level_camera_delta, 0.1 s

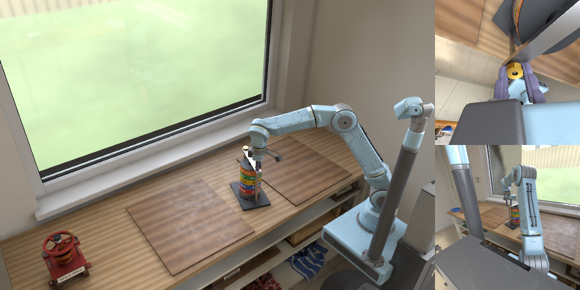R 166 1005 1302, 0 100 0, 30 0 95, 23. Base. Camera 1241, 0 56 83, 100 1 0

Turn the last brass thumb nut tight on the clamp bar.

R495500502500556499477 B500500500
